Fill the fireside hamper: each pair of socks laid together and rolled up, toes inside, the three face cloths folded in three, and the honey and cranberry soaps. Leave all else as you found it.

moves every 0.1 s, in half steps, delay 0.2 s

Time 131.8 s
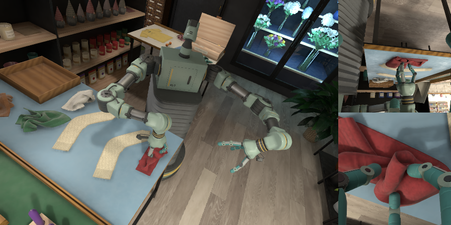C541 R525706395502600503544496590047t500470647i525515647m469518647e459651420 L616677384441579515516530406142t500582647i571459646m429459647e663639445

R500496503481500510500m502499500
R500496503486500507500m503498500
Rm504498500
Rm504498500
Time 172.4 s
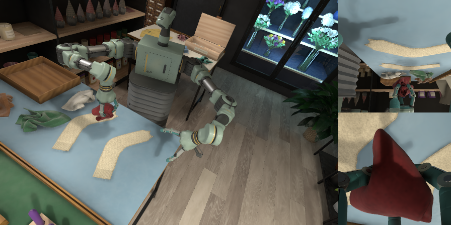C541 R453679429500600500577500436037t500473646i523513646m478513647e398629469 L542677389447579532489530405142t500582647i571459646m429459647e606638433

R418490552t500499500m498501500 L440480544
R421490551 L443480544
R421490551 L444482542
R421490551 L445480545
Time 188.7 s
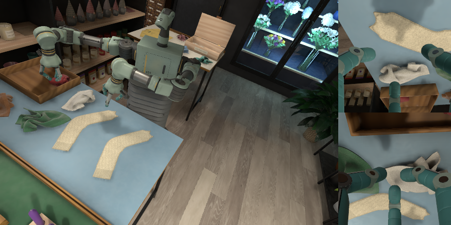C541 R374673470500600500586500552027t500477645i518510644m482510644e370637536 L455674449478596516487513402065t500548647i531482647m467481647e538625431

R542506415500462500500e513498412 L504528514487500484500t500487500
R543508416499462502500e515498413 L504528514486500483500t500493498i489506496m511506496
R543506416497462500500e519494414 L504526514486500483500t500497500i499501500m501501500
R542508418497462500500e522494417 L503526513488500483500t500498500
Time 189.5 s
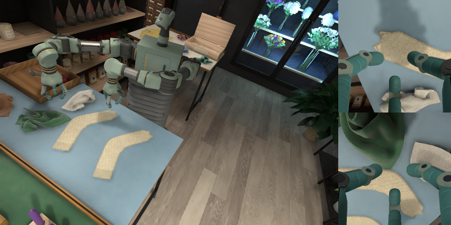C541 R388678438500600500551500586040t500472647i524514647m477514647e375637505 L456685452500600501489501401038t500528647i523487647m477487647e525622436

R542530436499460502500 L503522503
R542532436499460502500 L503520503
R542532436498460499500 L502520501
R542530436498460499500 L502520501
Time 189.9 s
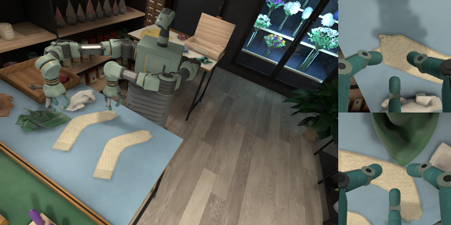C541 R396684426500600501528499596040t500472647i524514647m476514647e380639493 L457689453500600500489500401039t500528647i524486647m476486647e525625436

R542530436498460499500 L502522501
R542530436499460502500 L503522503
R542532436499462502500 L503522503
R542532436499462502500 L503520503
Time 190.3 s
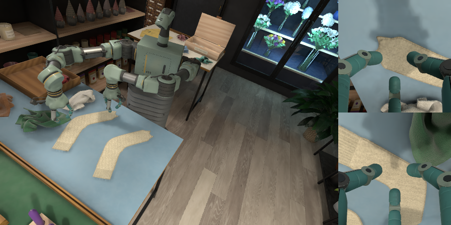C541 R403690414500600501503499600040t500472647i524514647m476514647e387641482 L457693453500600500489500401040t500528647i524486647m476486647e525628436

R542530436498460499500 L502520501
R541530438500460500500 L502522501
R541530438500460500500 L502522501
R541528441499462502500 L503520503
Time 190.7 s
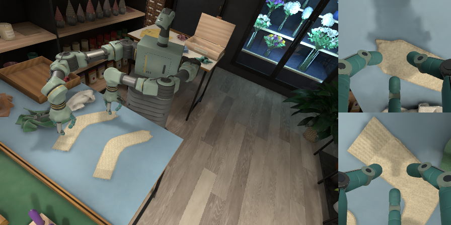C541 R410696402500600501478499598040t500472647i524514647m476514647e396643471 L457698453500600500489500401040t500528647i524486647m476486647e525631436

R529518459497474500500 L503512503
hold
R503498500
hold
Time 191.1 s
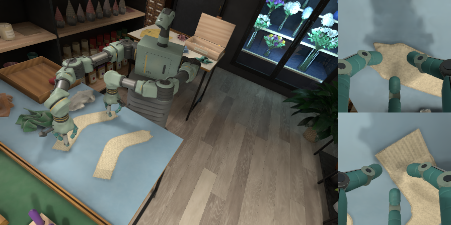C541 R417702391500600501456499590040t500472647i524514647m476514647e408644461 L457702452500600500489500401040t500528647i524486647m476486647e524634436

hold
hold
hold
hold
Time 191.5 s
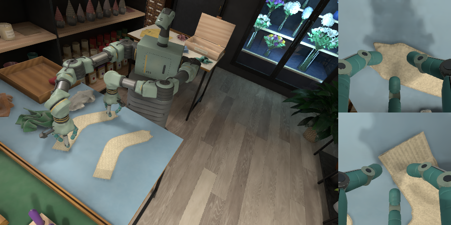C541 R417702391500600500455500590040t500472647i524514647m476514647e408644461 L457702453500600500489500401040t500528647i524486647m476486647e524634436

L503496500
hold
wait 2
R504506501 L506508499
R506516499 L511518499
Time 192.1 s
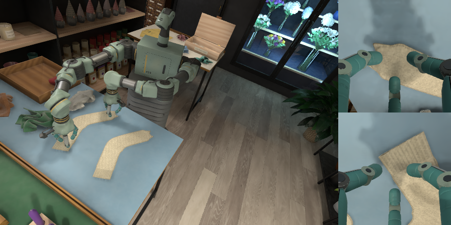C541 R417702391500600500456500590040t500472647i524514647m476514647e408644461 L457702452500600500489500401040t500528647i524486647m476486647e524634436

R508522499 L515526497
R510522498 L515526497
R508522499 L513524497
R508522499 L511522499
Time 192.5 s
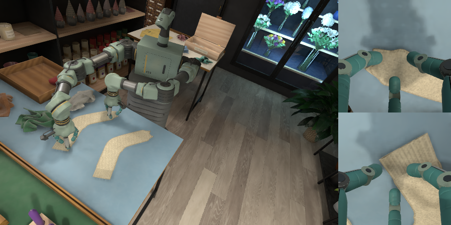C541 R418705390500600500456500590040t500472647i524514647m476514647e409646461 L458705452500600500489500401040t500528647i524486647m476486647e525635435

R504514501 L508514499
L507506501
R503498503 L504500501
hold
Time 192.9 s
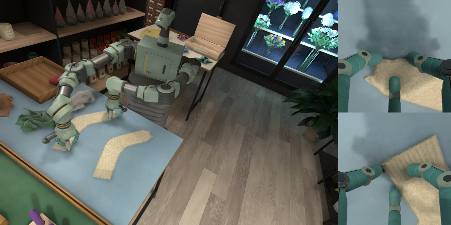C541 R419709389500600500456500590040t500472647i524514647m476514647e410648460 L460709451500600500489500401040t500528647i524486647m476486647e527638434

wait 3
R503500503 L502498501
R503502503 L502500501
R502504504 L503502503
R502504504 L503504503
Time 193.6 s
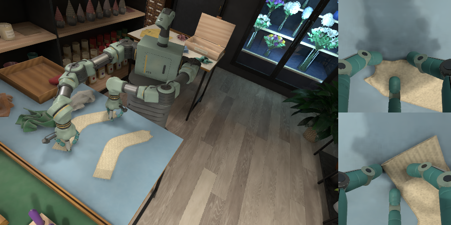C541 R419710389500600500456500590040t500472647i524514647m476514647e410648460 L460710451500600500489500401040t500528647i524486647m476486647e527639434

R502504504 L503504503
R503504503i500501500 L502504501
R503504503
hold
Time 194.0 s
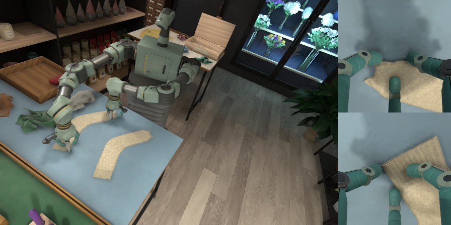C541 R419710389500600500456500590039t500472647i524513647m476514647e410649460 L460710451500600500489500401039t500528647i524486647m476486646e527639434

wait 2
Rm499500500
R503504503t500503500i497500501m502499500 Lt500497500i498501500m502501501
Rt500507497i492496497m509494496 Lt500495499i494504498m505503499
Rt500514494i483491492m519489491 Lt500498500i498501500m502501501
Rt500517493i479488489m522487488 Lt500495498i493504498m506503498
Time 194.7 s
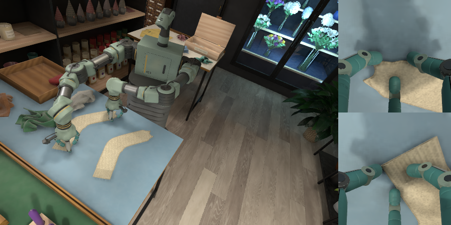C541 R419711389500600500456500590039t500472647i524513646m476514647e411649460 L460711451500600500489500401038t500527647i524486647m476486646e527640434

Rt500510496i487493494m513492493 L504502501t500501500i501499501m499499501
Rt500502501i498498501m503499501
R502498504t500498503i501502503m499502503 L503500503m497498502
R502502504t500497503i503503504m497503504 Lt500501501m497498503
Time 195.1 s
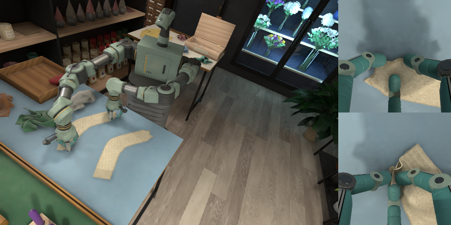C541 R419712389500600500456500590004t500487641i509504639m493503639e411649460 L460711451500600500489500401028t500523645i519489646m481489645e527640434

R500504503i503502503 Li502499501m496498503
R500506503t500498502i503502503m497502503 L502502501
Rt500497502i504503503m497502502 Li501500500m495497502
Ri505503503 Lm495496502
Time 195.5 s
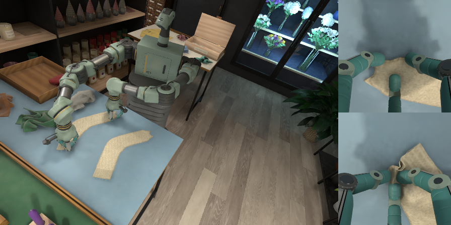C541 R419711389500600500456500590008t500486643i510506642m491505643e411650460 L460711451500600500489500401032t500525647i521488647m480489646e527640434

R500504503m497502502 Lt500499500i499501500m498498502
Rt500495502i506503503m496503502 Lt500493498i491505497m507504498
Rt500494503i508504504m493504503 Lt500487495i483509492m515508493
Rt500493503i508505504m492505503 L503502503t500483492i479512488m520511489
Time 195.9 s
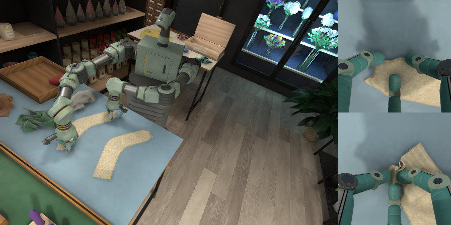C541 R419711389500600500456500590009t500486644i510506643m490506644e411650460 L460711451500600500489500401031t500524647i521488647m481489646e527640434

Rt500493502i508505503m492505502 Lt500490496i488507494m512507494
R502506504t500493502i509505503m492505502 Lt500498500i498501500m503501500
R502506504t500493502i509505504m493504502 L502500501t500502502i501498502m500499502
R502504504t500494502i509505504m494504502 L502502501t500503502i502498502m498498502
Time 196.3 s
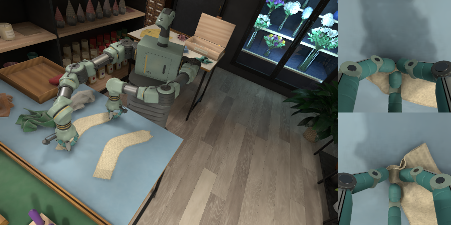C541 R419711389500600500456501590019t500481645i514508644m484509645e411649460 L460711451500600500489500401004t500512642i508496641m492496641e527640434

Ri509505504m494503502 L502504501t500503502i502498502m498498502
Rt500496502i509505504 L502504501t500503502i503498503m497498503
R502504504 Li503498502m496497503
Rt500502499i501500501m502499499 L502502501i503498502
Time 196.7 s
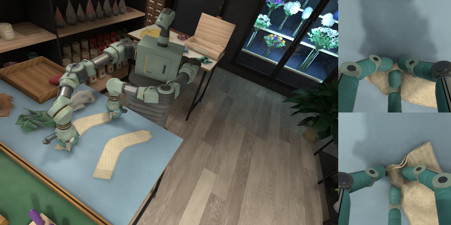C541 R419711389500600500456500590029t500477647i517510645m480512646e411649460 L460711451500600500489500401007t500514644i511494643m491495643e527640434

Rt500507497i494496498m509495497 Lt500503502m495497503
Ri495497498m508495497
Rt500507497i492495496m509495496 Lt500503502
Rt500511496i487493494m513492493 Lt500504502i503498502m495497503
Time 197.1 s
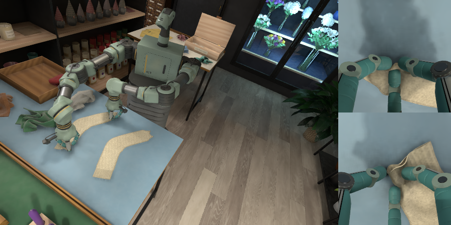C541 R419711389500600500456500590022t500480645i515509645m483510645e411649460 L460711451500600500489500401009t500514644i512493644m491495643e527640434

Rt500514493i483490490m518490489 L502502501i504498502m494497503
R502500501t500511495i487492492m514492492 Lt500505502i504497502m493496503
R502500501t500507498i491495496m509496496 Li504497502m493496503
R500502503t500504499i495498498m505498498 L503502503t500505502i505497502m492496503
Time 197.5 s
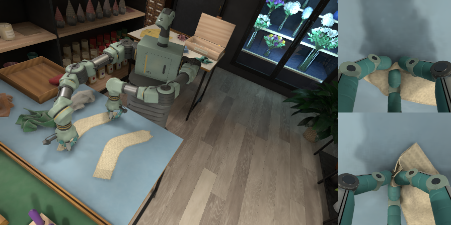C541 R419712389500600500456500590003t500489642i507503641m492504641e411650460 L460711451500600500489500401011t500515645i513493645m490494644e527640434

R502504504t500502500i497499500m503499500 Lm492496504
Rt500500501i499500501m501500501 Lt500504502i505497502m492496504
Rt500501500i498499500m502499500 L503502500t500500501i500500501m497498503
R502504504t500505498i493496497m508496496 Lt500494498i492505497m505503498
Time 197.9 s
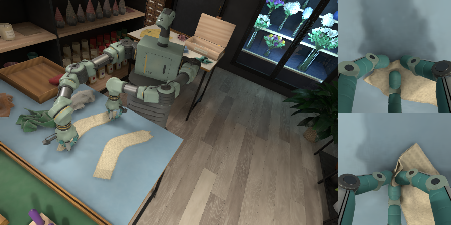C541 R419712389500600500456501590004t500489643i507504642m491505643e411650460 L460711451500600500489500401018t500518646i515491646m486492645e527640434

Lt500486493i482510490m515508491
Rt500504499i495497498m506497497 Lt500482491i479512487m520511488
Rt500506498i493496497m508496496
R502504504t500512494i486492491m515492490 Lt500488494i484509490m516509490
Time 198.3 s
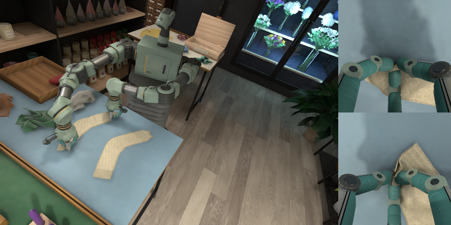C541 R419711389500600500456501590003t500489643i507504642m491504643e411650460 L460711451500600500489500401003t500511643i508496643m492496642e527640434

Rt500513493i484491489m517491489 L502500501t500488493i483509489
R502502504t500514493i483490489 Lt500487493m517509489
L502502501
R502504504
Rm517490488
Rt500513493i484491489m517491489
Ri484490489
Rt500514492i483490488m518490488
hold
hold
R502504504
L502504501
L502502501
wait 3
R503490503 L504488501
R503476503 L506476499
